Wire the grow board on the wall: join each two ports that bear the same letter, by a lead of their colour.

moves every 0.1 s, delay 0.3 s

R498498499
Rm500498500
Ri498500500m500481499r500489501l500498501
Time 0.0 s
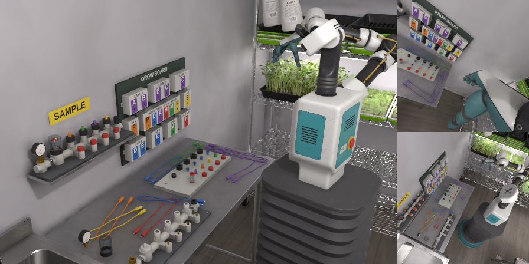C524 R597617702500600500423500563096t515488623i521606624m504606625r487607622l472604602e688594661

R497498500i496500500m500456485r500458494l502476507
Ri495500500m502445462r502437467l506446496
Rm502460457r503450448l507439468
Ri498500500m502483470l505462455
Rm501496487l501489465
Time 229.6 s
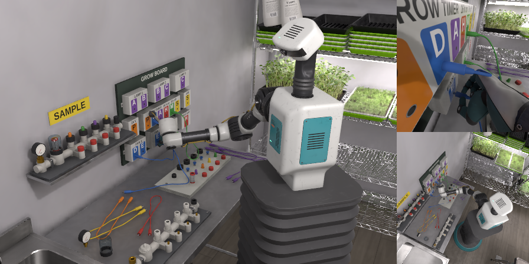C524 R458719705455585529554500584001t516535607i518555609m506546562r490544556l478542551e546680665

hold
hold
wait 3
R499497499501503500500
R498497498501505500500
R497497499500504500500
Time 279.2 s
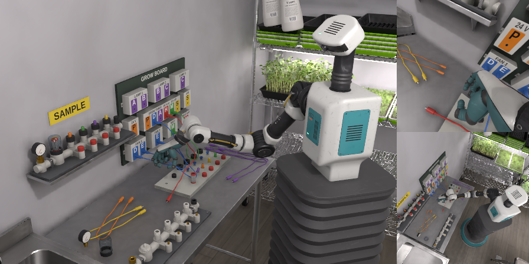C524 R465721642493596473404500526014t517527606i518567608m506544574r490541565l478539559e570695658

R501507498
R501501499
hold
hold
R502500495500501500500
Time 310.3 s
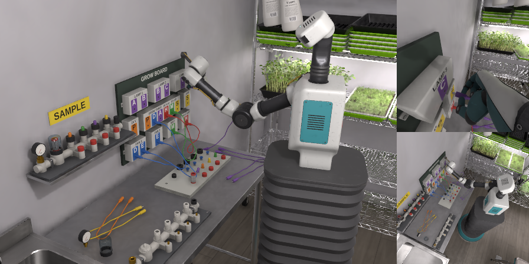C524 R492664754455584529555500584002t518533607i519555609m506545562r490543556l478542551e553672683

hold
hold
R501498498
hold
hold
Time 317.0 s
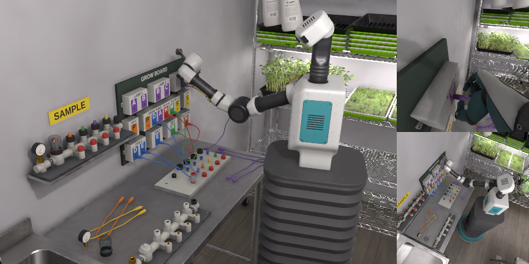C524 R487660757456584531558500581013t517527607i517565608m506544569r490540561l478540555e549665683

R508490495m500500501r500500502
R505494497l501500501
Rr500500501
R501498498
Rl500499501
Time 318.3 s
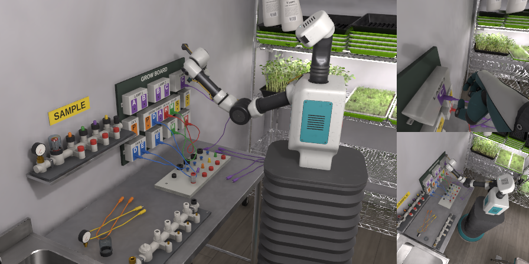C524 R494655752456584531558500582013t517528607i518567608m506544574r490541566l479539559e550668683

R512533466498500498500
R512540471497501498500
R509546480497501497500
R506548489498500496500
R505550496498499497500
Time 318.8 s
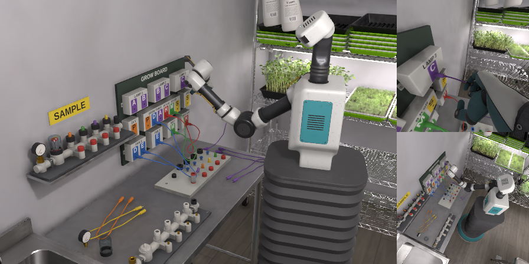C524 R498667736458586530557499582014t517526607i518568608m506544574r490541566l479539559e555681673

R507550500499499497500
R510550502499499497500
R511550502499498498500
R513547502498498498500
R514545502498498498500
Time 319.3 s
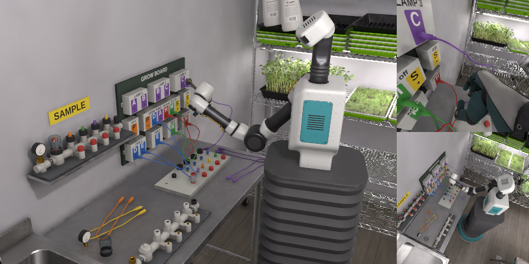C524 R502693731463589526557499582014t517526607i518568608m506544574r490541566l479539559e566693667

R513538501
R511529500499499499500
R508519499
R506512499
hold
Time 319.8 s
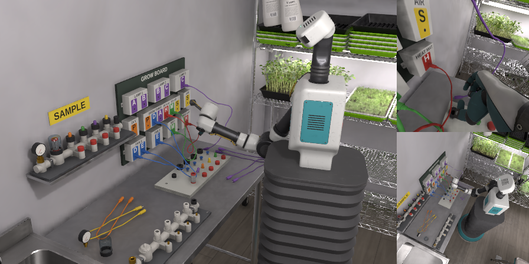C524 R508718733465591523554500584014t517526607i518568608m506544574r490541566l479539559e579701666

R501500499
hold
hold
hold
hold
R501500503t499489502i498511501
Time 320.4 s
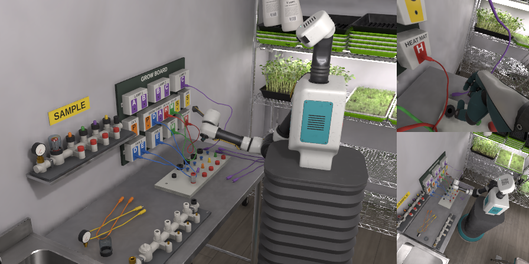C524 R510725733466591522554500584014t517526607i518568608m506544574r490541566l479539559e583702666

R502502507t497485508i498515508
R503504511t497486508i498513508
R504505513t498493505i499507506
R504505514t500496502
R504505513500500500500i500501500
R504505512
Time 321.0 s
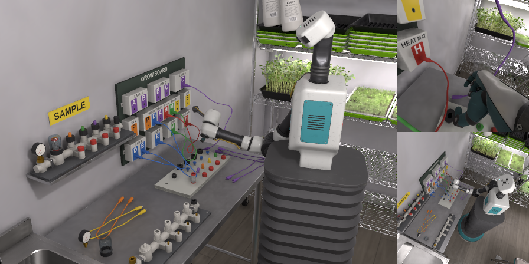C524 R511726737466591522554500584037t515512614i515583616m506544574r490541566l479539559e583702668

R504504510
R503502505
R502500501
hold
hold
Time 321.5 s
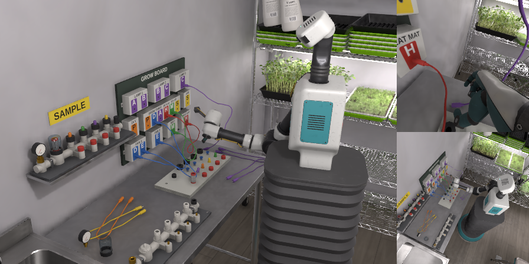C524 R513730743466591522554500584040t515509616i515584616m506544574r490541566l479539559e585701673

R501502501504498498500
R501508505508497495500
R501519506509497494500
R501525505508497495500
R501525502506498497500
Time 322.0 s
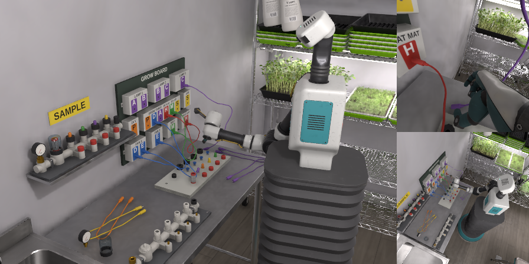C524 R513731744467591524552496585040t515509616i515584616m506544574r490541566l479539559e586701673

R501518501
R503509502
R505507504
R505505507t497498500
R505504508500500499500t496498500
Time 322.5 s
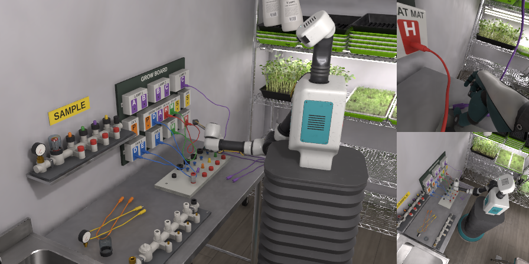C524 R514741747471590533549484586038t517511615i515584616m506544574r490541566l479539559e585702671

R506502508t496498500
R506500507
R506498507
R505498507
R504496504
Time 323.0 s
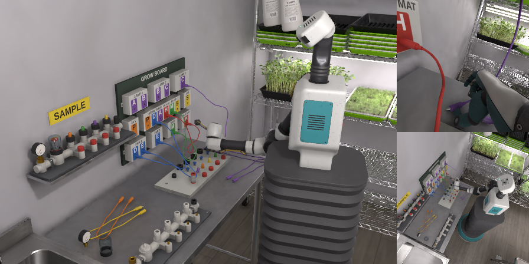C524 R516743751472590532548485586040t515509615i515584616m506544574r490541566l479539559e587701673

R502492500500500500500t500504496i500495492
R501488493496500503500t503513491i502488491
R501486487492500505500t503513492i502489493
R501490484491500505500t502510495i501490498
R501495485492500504500t501503499i501495500
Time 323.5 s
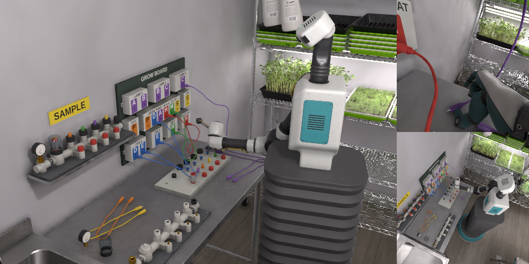C524 R518741754471591531549485586036t514511613i515580612m506544574r490541566l479539559e588701675

R501498490495500503500i500496500
Rt500501500
Rt500502499i500499500
Rt500501499i500498499
Rt500507498i501492497m500500498r500500498l500500498
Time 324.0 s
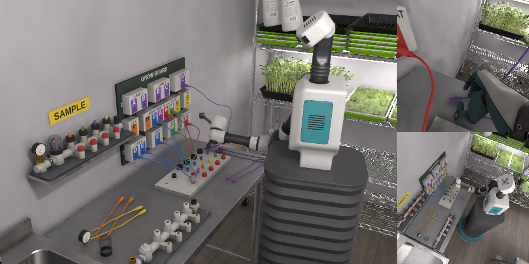C524 R518738747464591520549500587018t517522607i517568608m506544574r490541566l479539559e592702675

Rt500502500i500498500m500500501r500499500l501500500
Rt501507499i501495499m500500498r500500498l501500499
Rt500499501i499505502m500500501r500500501l500500501
R499499499499498498500t500498501m500500501l500500501
R497501500498495495500
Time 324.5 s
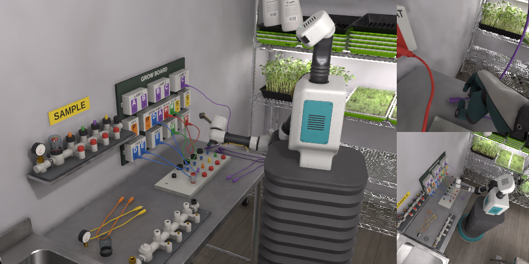C524 R518739747465591520549500587011t517527606i518564606m506543573r490540565l479539559e593702675

R493505501496490491500i500501500
R490512502494484487500
R492515501495485488500
R497514500498492493500
R501509499t500505500i500495500
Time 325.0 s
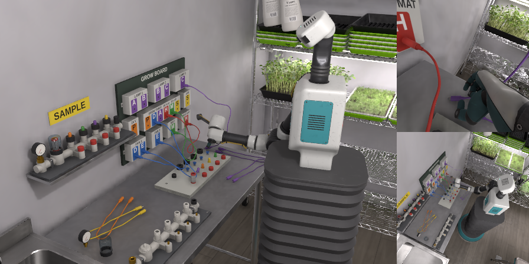C524 R516741747472595512540500592014t517526606i517568608m506543574r490540566l479539559e590701676

R502503499500500500500
Ri501495500
Ri501495500
Rt501501500i501495500
Rt500502500i500495500
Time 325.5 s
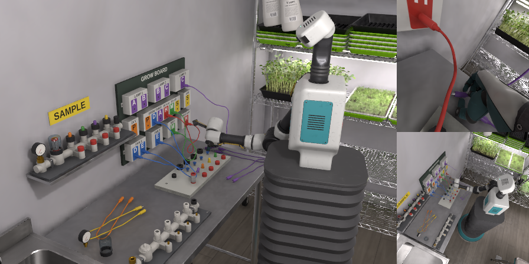C524 R515747748480598506530500595008t517530607i518563608m506543574r490540566l479539559e586700677

Rt500503500i500495500
Rt500501499i500498499
Rt501506497i501493496m500500498r500500498l500500498
Rt501511494i502489493m500500497r500500497
R500495499t501512494i502488494m500500497l501500497
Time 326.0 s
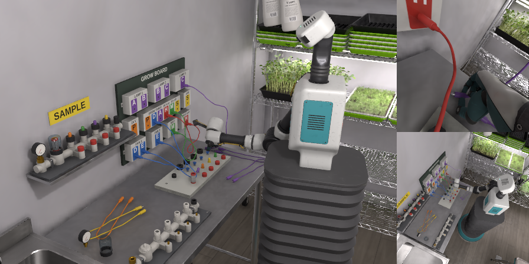C524 R515747748480598506530500595003t517532607i518558609m506543574r490540566l479539559e586700677

R500491499m500500497r500500497
R499487499m500500497r500500497l501501497
R500485498t501512494m500500497r500500497
R500481498m500500497r500500497l500500498
R501476499i502488493m500500497r500500497l500500498
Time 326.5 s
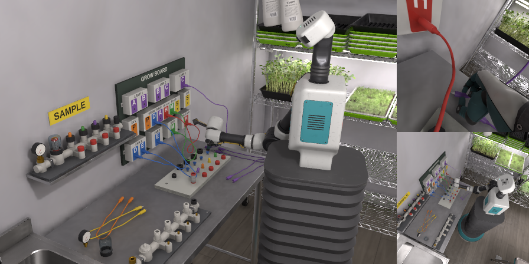C524 R515745748480598506530500595001t518534606i519556608m506543570r490540562l479539556e586699677

R501472499
R500472499m500500497r499501498l500501498
R500476499
R500482499
R501490499i496490494m500501499r500501499l500501499
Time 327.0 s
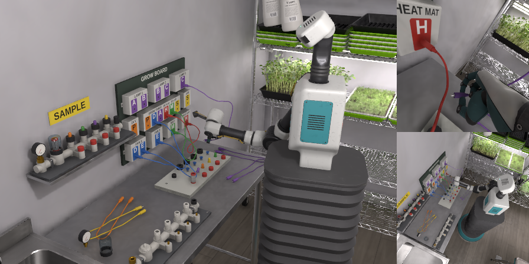C524 R515734748479598506530500595000t516534606i524555608m506543566r491540558l479540553e587699679

hold
hold
Rm500501499r500502499
hold
hold
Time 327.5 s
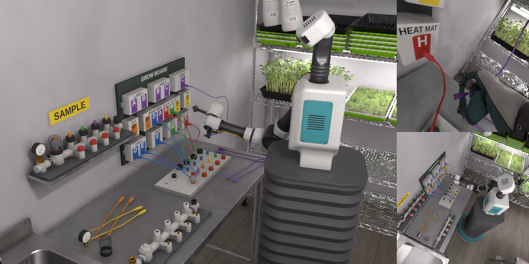C524 R515728748480598506530500595000t516535606i526555607m506544563r490541557l478541551e586698681

R500502499
R500508501
R499517502
R499524504
R499528504
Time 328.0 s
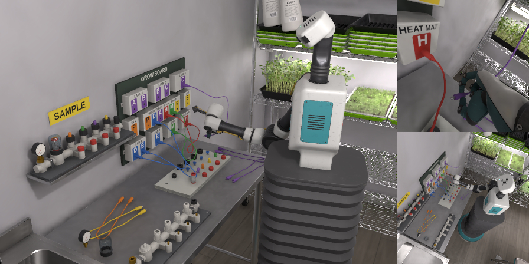C524 R515730748480598506530500595000t515535606i526554607m506545562r490543556l478541551e586698680

R500527504
R500520502
R500512501t503509496i494493496
R500505500t501503499i497497499
Rt500499500i502500500
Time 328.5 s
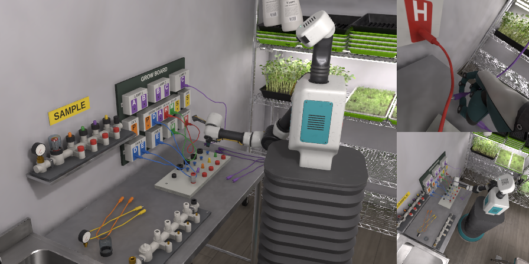C524 R514743750480598506530500595000t515535606i526554607m506545562r490543556l478541551e585698679

Rt499497500i505501499
Rt500495500i504503499
Rt501490499i500512499m500499505r500498504l500500503
Rt501494500i495511500m500498507l500499503
Ri493507500m500499508r500498507l501498506
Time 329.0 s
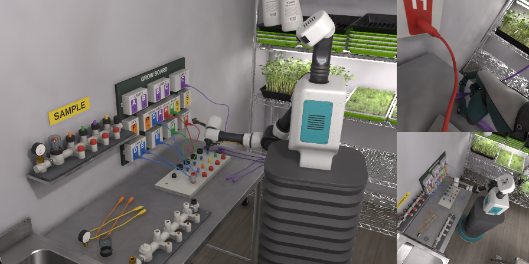C524 R514746751480598506530500595004t515532607i526557608m506545562r490543556l478541551e585698679

R500497499t501501500i494501500m500500506r500500504l500499504
R500492499i496500500m500500505r500500504l500500503
R501486499500499501500i497500500l500500502
R504484500500494502500r500500502
R507484500500487502500
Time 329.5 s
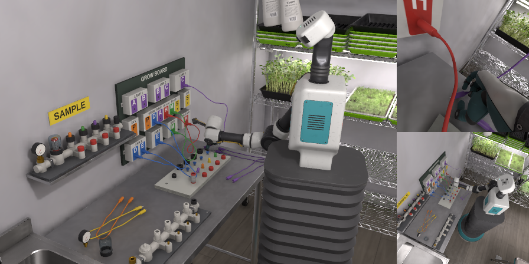C524 R514745751480598506530500595015t517526607i520568608m506544572r490541563l478540557e585698679

R508485500500483503500i499500500r500499501l501500501
R507487500500481503500r500499501
R504492500501481503500
R502496500501480504500
R501499500500480504500
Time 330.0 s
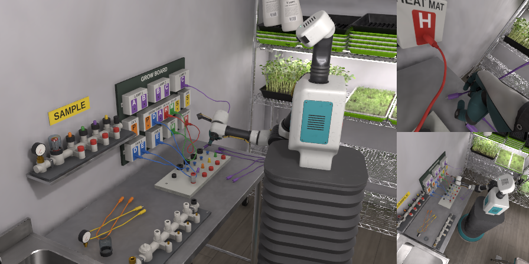C524 R516738751475597502511501599014t517526606i517568608m506543574r490540565l479540559e593699682

R501498500500482503500
R500498499500489502500
R500498499
hold
hold
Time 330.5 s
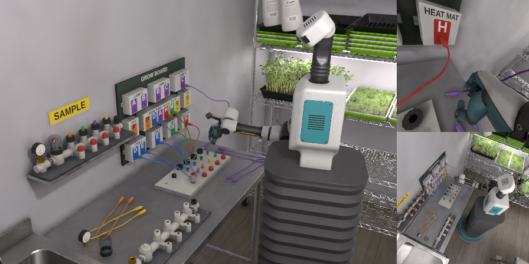C524 R517737751471595493478500597014t517526606i517568608m506543574r490540566l479540559e607697690

hold
hold
hold
R500499500
hold
hold
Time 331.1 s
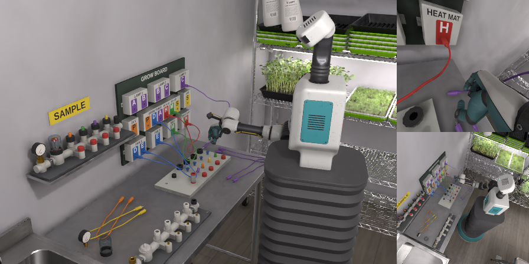C524 R517737751470595493477500597014t517526606i517568608m506543574r490540566l479540559e608697690

hold
R498498499501497499500
R496498499502494497500
R492498500503489493500
R489499501504484490500
R486499501505481489500
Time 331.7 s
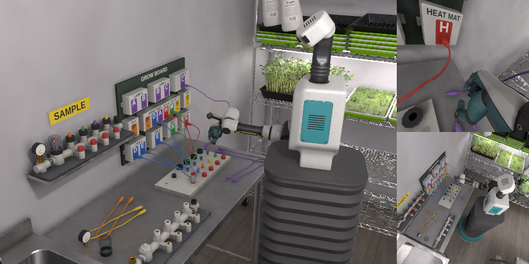C524 R517738751471595493475500597014t517526606i517568608m506543574r490540566l479540559e608697690

R487502500505482489500
R491502499504486492500
R495500500502491495500
R498499500501496498500
hold
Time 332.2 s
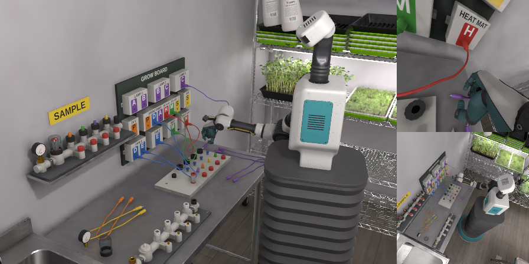C524 R512738752488599494450499587014t517526606i517568608m506543574r490540566l479540559e598695690

hold
hold
hold
hold
hold
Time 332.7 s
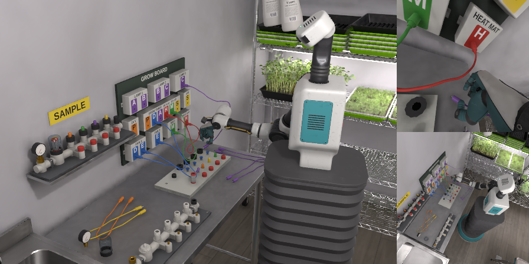C524 R510739753493600495443500582014t517526606i517568608m506543574r490540566l479540559e595695690

hold
hold
R501500498500503501500
R502503497499507502500
R504509496498510504500
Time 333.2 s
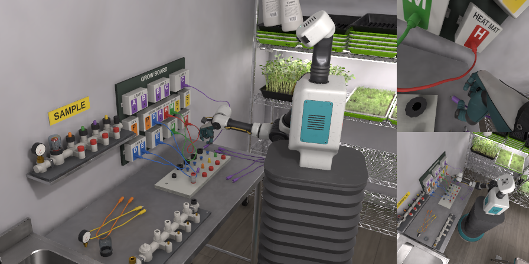C524 R510739752493600495443500582014t517526606i517568608m506543574r490540566l479540559e595695690

R506513496497511505500
R506513498498507503500
R504508500
R502503500
hold
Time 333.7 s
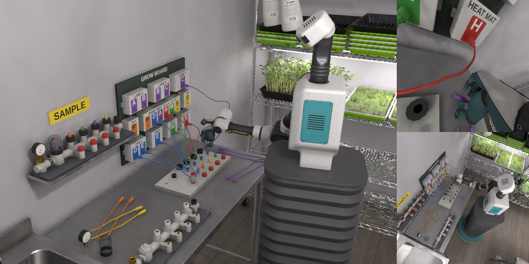C524 R511743751488599494454500589014t517526606i517568608m506543574r490540566l479540559e597697688

R501499499
Rt501505500i501495500
hold
Ri500495500
Rt500502500i500495500
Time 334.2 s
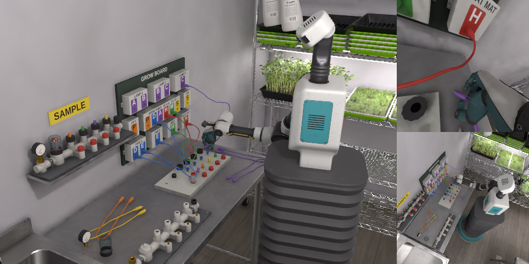C524 R512746752487599493456500590014t517526606i517568608m506543574r490540566l479540559e597697688

Ri501495500
Rt500502500i501495500
Rt500503500i501495500
Rt500501500i500499500
Rt500504498i500496498m500500499r500500499
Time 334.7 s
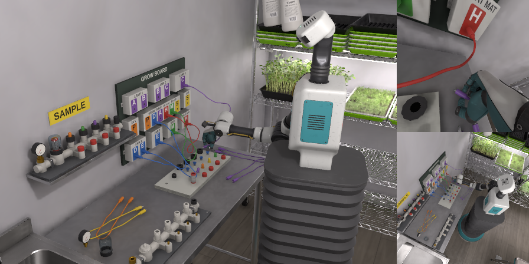C524 R513746752487599493456500590005t518531606i518560608m506543574r490540566l479540559e597697688

Rt501508495i501492494m500500497r500500497l500500497
Rt501513494i502488493
Rm500500497r500500497
R500496499m500500497r500500497l501500498
R499492498m500500497l501501498
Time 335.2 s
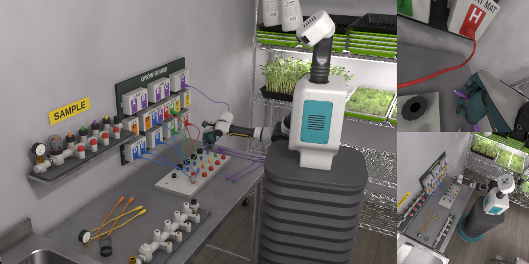C524 R513746752487599493456500590002t517533606i518557607m506543573r490540565l479540558e597697688

R499487498i502489494m500500497r500500497l500501498
R500485498m500500497r500500497l500500498
R501483499
R501480499m500500497r500501498l500501498
R500479499
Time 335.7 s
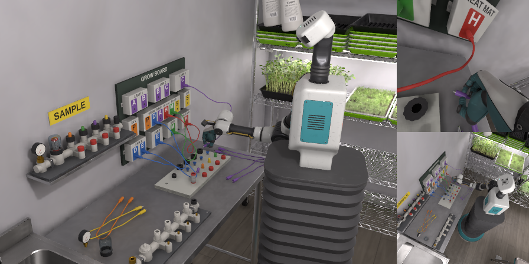C524 R512743752487599493456500590001t517534606i519556607m507544568r490540560l479540554e598697688

R500479499
R500482499m500501498r499501499l500501499
R500487499
R500492499
Rr500501499
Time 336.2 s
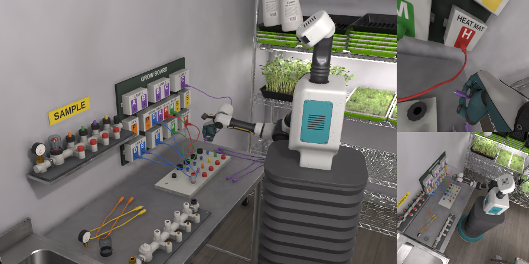C524 R512734751487599493456500590001t517534606i519556607m507544564r491541557l479541552e599695691

hold
hold
R500496496500503501500t503518490i503483490m500500501r500501500
R500494492499506502500t504523485i505478485
R501489486499511504500t504524484i505478484
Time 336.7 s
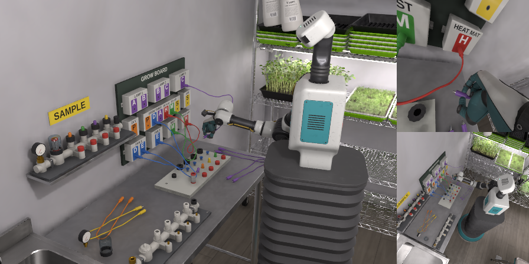C524 R512731752487599493456500590001t517534606i519556607m507545563r490542556l478542551e599694692

R501484482498516506500i505478483
R501476477498521509500m500500499
R501470474499525511500
R499462473500527513500
R496455473501527513500
